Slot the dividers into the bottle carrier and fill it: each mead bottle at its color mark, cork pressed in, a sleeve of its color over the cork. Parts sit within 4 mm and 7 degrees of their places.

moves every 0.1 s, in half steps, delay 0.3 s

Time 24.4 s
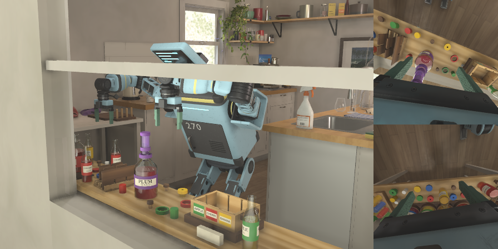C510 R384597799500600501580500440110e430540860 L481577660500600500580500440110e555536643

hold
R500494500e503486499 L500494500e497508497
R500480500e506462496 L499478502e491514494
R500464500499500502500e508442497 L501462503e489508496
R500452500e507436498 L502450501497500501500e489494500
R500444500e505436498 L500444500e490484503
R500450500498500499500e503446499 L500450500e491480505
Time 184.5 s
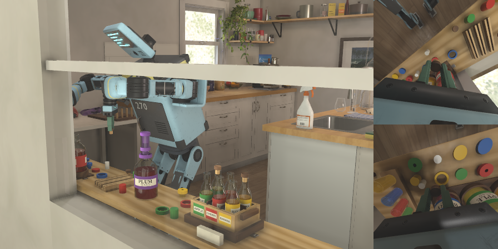C510 R317626809500600500571500429025e344545875 L404596740500600500491500400025e447536676

hold
B500502500
B500504500
R500500500 B500506500
B500508500
B500510500
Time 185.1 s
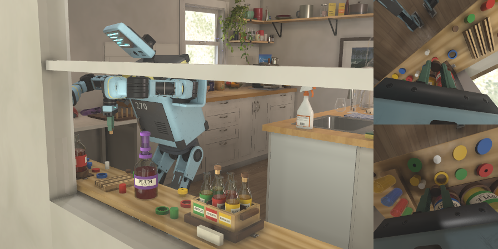C510 R317626809500600500571500429025e345545875 L404596740500600500491500400025e447536676

B500512500
B500514500
L500500500 B500516500
B500518500
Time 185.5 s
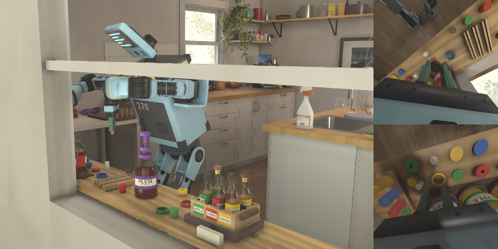C510 R320626806500600500571500429025e348545872 L407596737500600500491500400025e450536673

B500519500
B500521500
B500523500
B500525500
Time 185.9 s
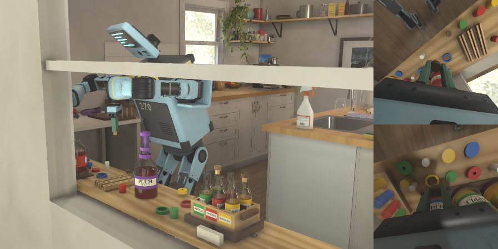C510 R324626802500600500571500429025e351545868 L411596733500600500491500400025e454536669

B500527500
B500528500
B500529500
B501530500
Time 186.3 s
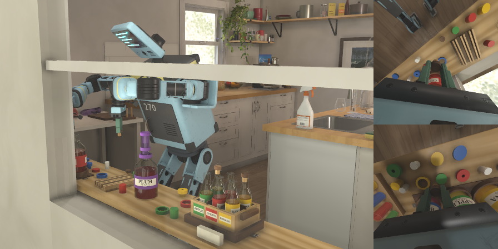C510 R331626795500600500571500429025e358545861 L418596726500600500491500400025e461536662

B501532500
B500534500
B500535500
B500536499
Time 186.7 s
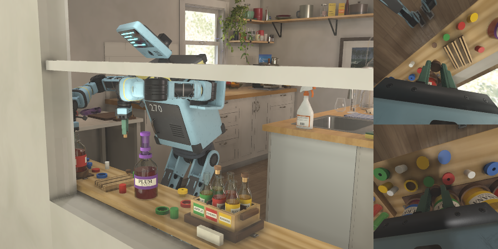C510 R341626785500600500571500429025e369545850 L428596716500600500491500400025e472536651

B500536499
B500537500
B500538500
B500539500
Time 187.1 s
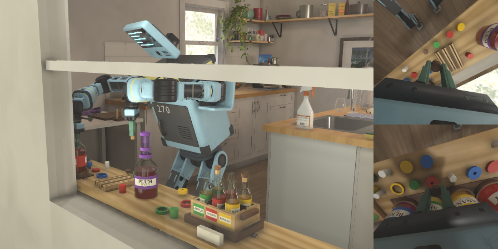C510 R352626774500600500571500429025e381545839 L439596705500600500491500400025e483536640

B500540500
B500540500
B500540500
B501541500
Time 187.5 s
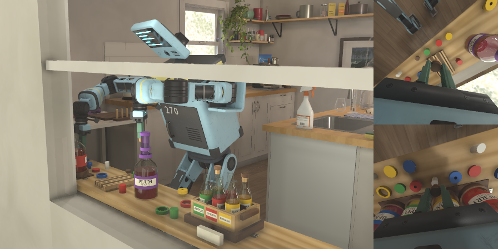C510 R362626764500600500571500429025e389545831 L449596695500600500491500400025e491536631

B501542500
B500542500
B500542500
B500541500
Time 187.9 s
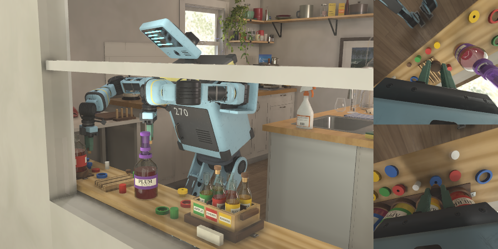C510 R374626752500600500571500429025e401545818 L461596683500600500491500400025e504536619

B500541500
B500540500
B500540500
B500540500
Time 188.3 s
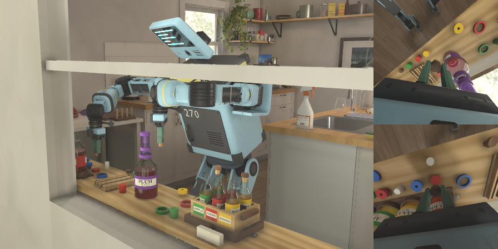C510 R388626737500600500571500429025e417545802 L475596668500600500491500400025e519536603

B500539499
B500538499
B500538500
B501537500
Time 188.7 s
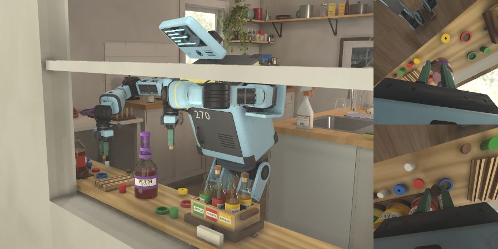C510 R399626726500600500571500429025e426545793 L486596658500600500491500400025e529536594

B501536500
B500534500
B500533500
B500533500
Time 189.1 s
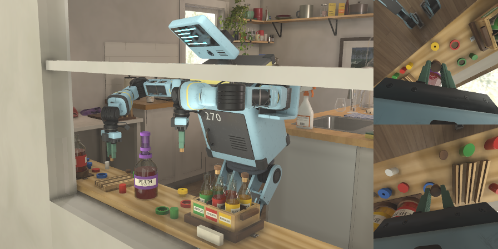C510 R411626715500600500570500429025e438545782 L497596646500600500491500400025e540536582

B500532500
B500530500
B500528500
B500527500
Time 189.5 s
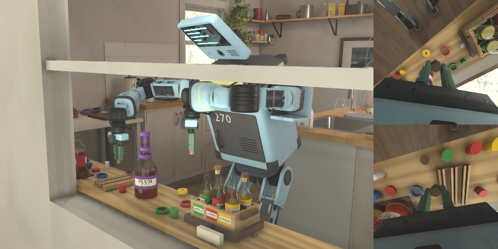C510 R421626705500600500570500429025e448545771 L508596636500600500491500400025e550536572

B500525500
B500524500
B500522500
B500520500
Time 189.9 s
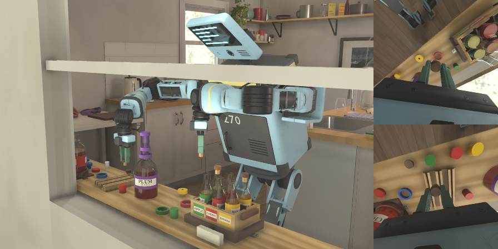C510 R429626696500600500570500429025e457545762 L516596627500600500491500400025e559536563

B500518500
B500517500
B500515500
B500513500
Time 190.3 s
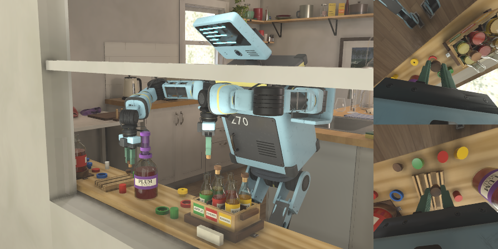C510 R436626689500600500570500429025e464545756 L523596620500600500491500400025e566536556

B500511500
B500508500
B500506500
B500505500
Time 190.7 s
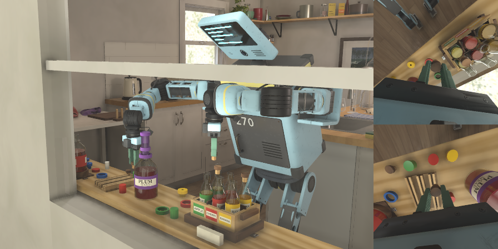C510 R441626684500600500570500429025e468545751 L528596615500600500491500400025e570536552

hold
hold
hold
L506488474
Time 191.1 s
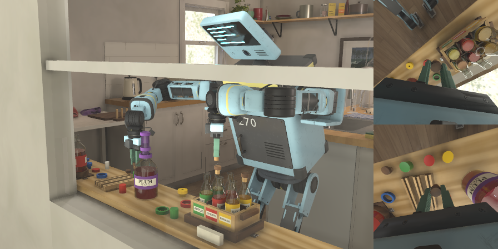C510 R443626682500600500570500429025e471545749 L530596613500600500491500400025e573536549

L515474446
L524470423
L526474411
L524490411
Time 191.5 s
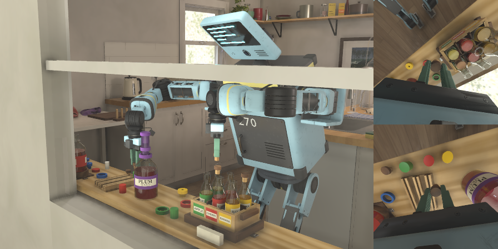C510 R443626682500600500570500429025e471545749 L531594610500600500491500400025e577535546

L521508418
L517522440
L510526463
L504518484
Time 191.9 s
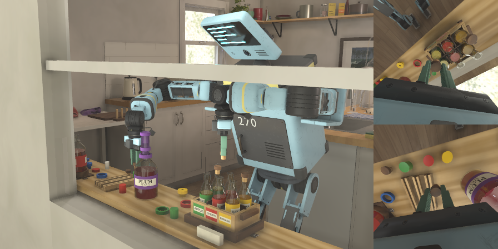C510 R443626682500600500570500429025e471545749 L536590591500600501491501400025e592536536

hold
L500500500
hold
hold
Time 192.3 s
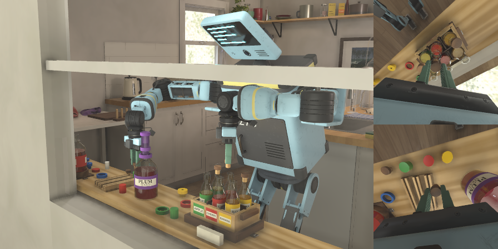C510 R443626682500600500570500429025e471545749 L538594585500600500491500400025e596538534

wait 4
L504506500
L509514499
L511518500
L509516499
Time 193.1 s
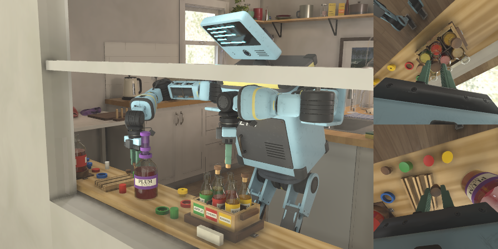C510 R443626682500600500570500429025e471545749 L538595585500600500491500400025e596538534

L504520500e503504499
L502524501
L502526501
L500522500
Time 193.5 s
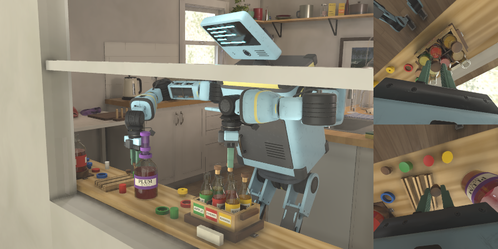C510 R443626682500600500570500429025e471545749 L540598584500600500491500400025e598540534

L500514500
hold
hold
hold
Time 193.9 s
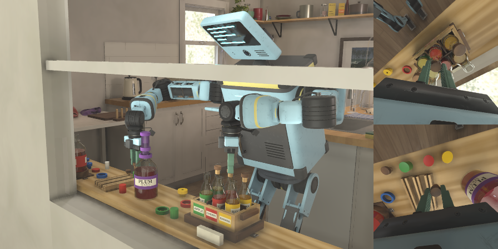C510 R443626682500600500570500429025e471545749 L540603584500600500491500400025e598542534

hold
L500500500500500500511
hold
hold
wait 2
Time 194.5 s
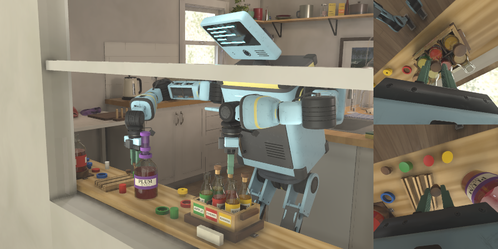C510 R443626682500600500570500429025e471545749 L540603584500600500491500400035e598542534

R500498500
R511484500 L501486498
R529462503 L505460493
R545438496 L519446479
R555422481 L539446461
R558416467 L550466449
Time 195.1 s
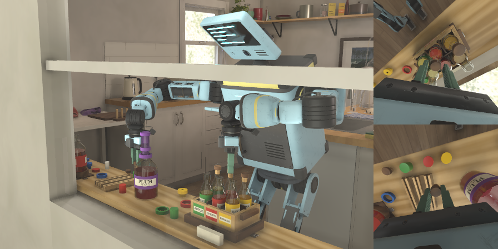C510 R445624682500600500571500429025e471545749 L540601584500600500491500400036e598541534

R556416455 L552494443
R558426445 L548512450e569502488
R562438436 L536516463
R563454428 L521510478
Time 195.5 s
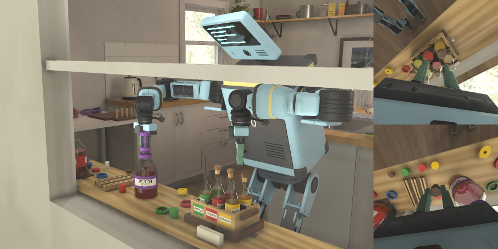C510 R456607677499600500570500429025e473543752 L548592576499600500491500400036e608537531

R564472418e456468416 L510506491
R565482412e458464400
R562490408499500497500e463468397
R562494406
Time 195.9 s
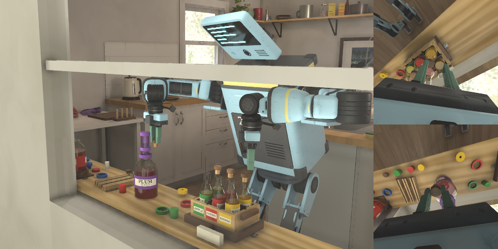C510 R469595663499600500570501429025e467539742 L555595569500600500491500400036e620538528

R558494407
R559492405
R557494404e497478381
R557494404
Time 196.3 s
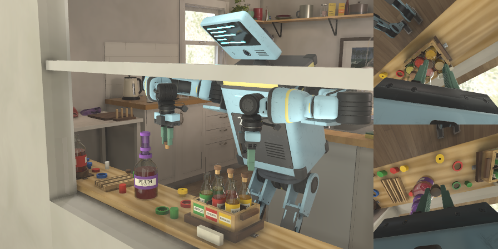C510 R482593644500600501570500429025e458532719 L555595569500600500491500400036e621538528

R554494405
R554494405
R554494405
R554494405e538490397
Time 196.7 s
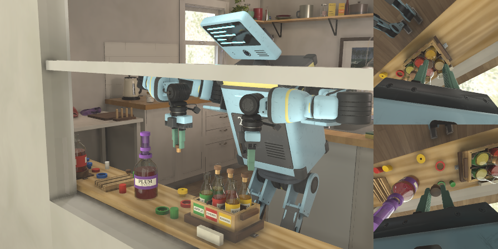C510 R495591621500600501570501429025e458528687 L555595569500600500491500400036e621538528

R552494405
R549500408498500499500
R548512416
R539522429
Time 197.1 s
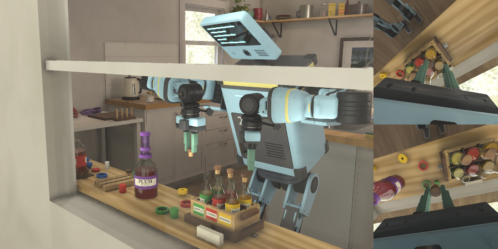C510 R506590600499600501570501429025e466526664 L555595569500600500491500400036e621537529

R525528452
R515526474
hold
hold
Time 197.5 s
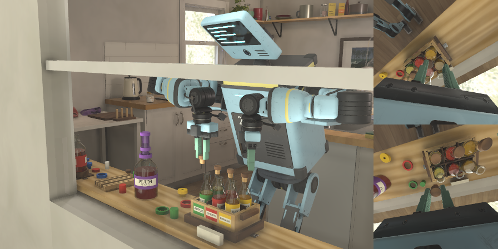C510 R515594585500600500570501429025e475530649 L555595569500600500491500400036e621538528

hold
hold
hold
hold
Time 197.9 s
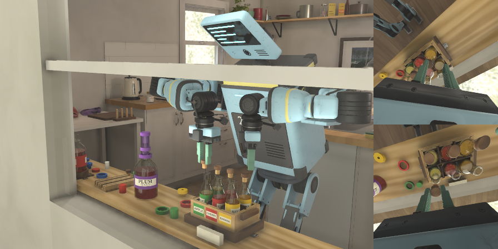C510 R515595584500600500570500429025e475531648 L555595569500600500491500400036e621538528

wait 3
R508516507e501500498
R515530512
R512532509
R503526503
R502526501
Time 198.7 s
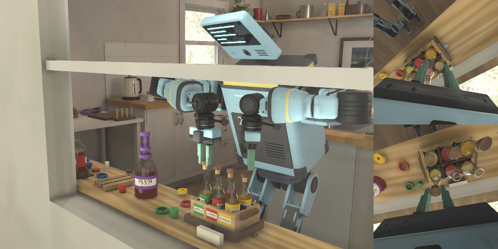C510 R516598585500600500570500429025e475531648 L555595569500600500491500400036e621538528

R500524500
R498514499
hold
hold
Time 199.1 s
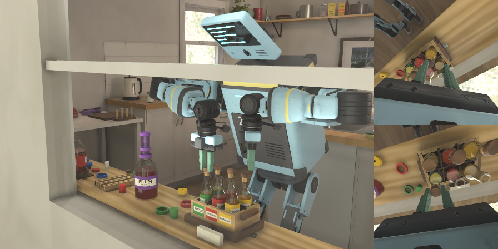C510 R518603585500600500570500429025e475534648 L555595569500600500491500400036e621538528

hold
hold
R500502500500500500519 L500500500500500500464
hold
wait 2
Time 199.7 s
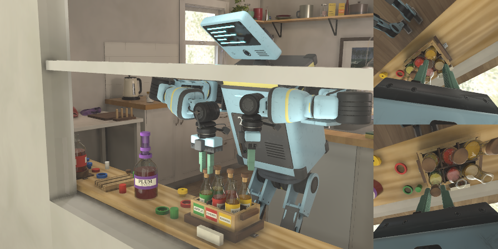C510 R517604585500600500570500429025e475535648 L555595569500600500491500400036e621538528

hold
hold
R500498500
hold
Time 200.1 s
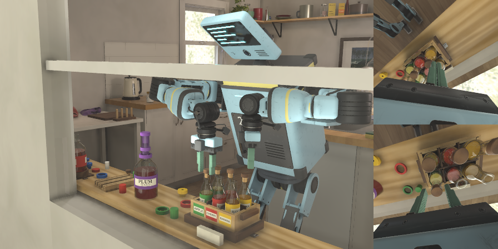C510 R517605585500600500570500429044e475535648 L555595569500600500491500400000e621538528

R500482504
R498454510
R491436529e485460528
R484436556e472454549
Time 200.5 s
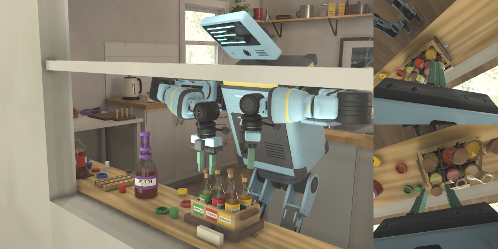C510 R517604585500600500570500429044e475535648 L555595569500600500491500400000e621538528

R479460582 L487496512
R475490597 L463488535
R469512600 L441484552
R465526600 L430488563
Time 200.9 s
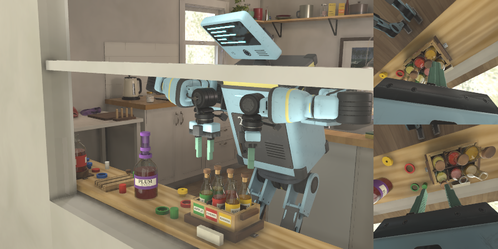C510 R515592594500600500570500429044e472528654 L555595569500600500491500400000e621538528

R466532598e464512591 L439502558e413492526
R465534596e469514595 L458518542
R460534592e477518598 L479522522
R455534592502500501500 L493514508
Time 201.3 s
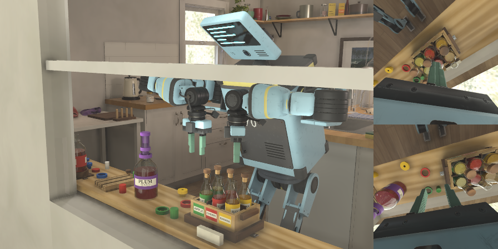C510 R508596618500600499570499429044e460529677 L541593582500600500491500400000e601536533

R452532591
R447536591
R441534584
R437534583501500503500e517524621
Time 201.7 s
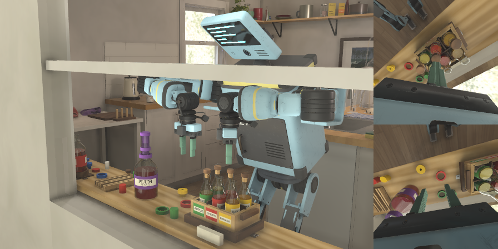C510 R500602636500600500570499429044e457532694 L538596584500600500491500400000e597537534

R434534581e527516612
R429534577
R430532574
R431528565
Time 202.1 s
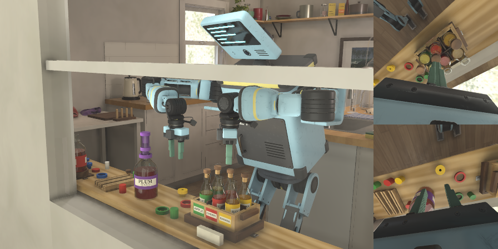C510 R488609654500600500570500429044e458538720 L538595584500600500491500400000e597537534

R441526556
R455520543
R473512526
R487506510
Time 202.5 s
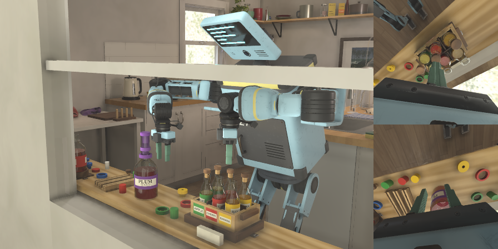C510 R474616669500600500570499429044e466543742 L538595584500600500491500400000e597537534

hold
hold
hold
hold
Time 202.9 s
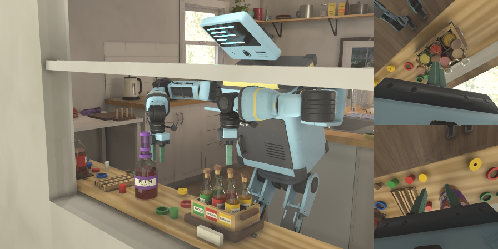C510 R469618674500600500570500429044e470544748 L538596584500600500491500400000e597537534

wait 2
L506514500
L510530502
L510532502
L504522500
L500520500
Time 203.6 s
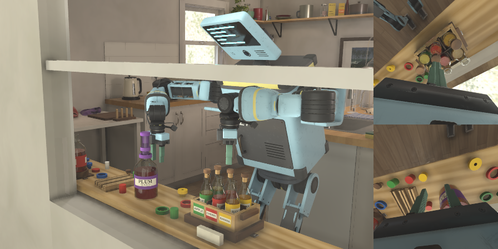C510 R469618674500600500570500429044e470544748 L539597584500600500491500400000e597538534

L500526500
L500534500
L500538500
L502540501
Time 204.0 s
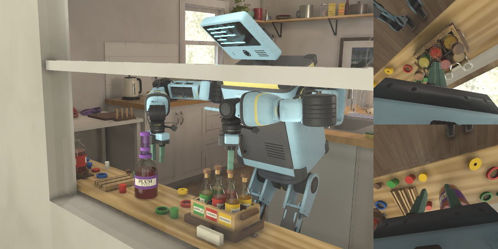C510 R469618674500600500570500429044e470544748 L540601584499600500491500400000e598540534

hold
hold
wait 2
L501510498
L497484503
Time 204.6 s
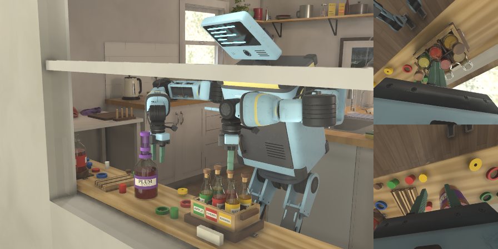C510 R469619674500600500570500429044e470544748 L540601585499600499491499400000e597541534

L477474521
L459476544
R501500503 L454498551e438492532
L457514543
L473524524
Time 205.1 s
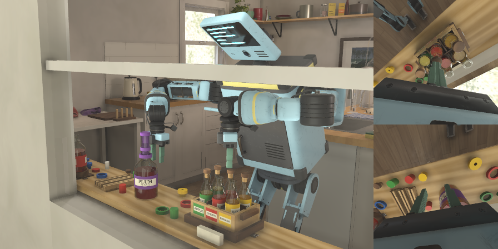C510 R469618673500600500570500429044e470544748 L538598586500600500491500400000e595540535

L493530508
L500530500
L502538501
L502540501
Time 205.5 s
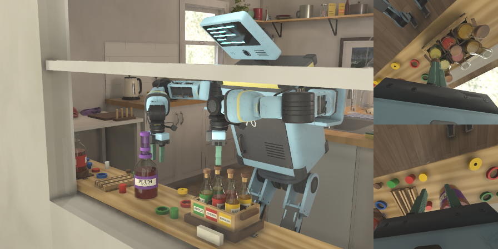C510 R469618674500600500570500429044e470544748 L530601595500600500491500400000e584540541

hold
hold
hold
hold
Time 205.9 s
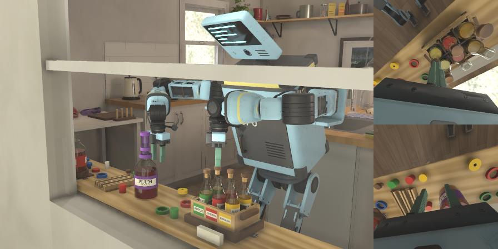C510 R469618674500600500570500429044e470544748 L530601595499600499491499400000e584541541

L502510501
L497484497
L477474476
L459478456
L453500449
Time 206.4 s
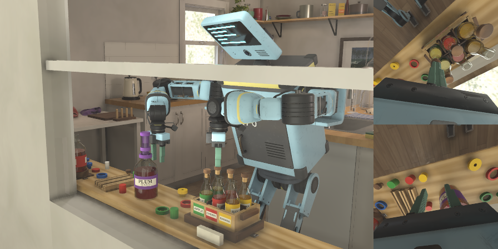C510 R469619674500600500570500429044e470544748 L530601595500600500491500400000e584541541

L455514455
L472524474
L490528492
L500532500
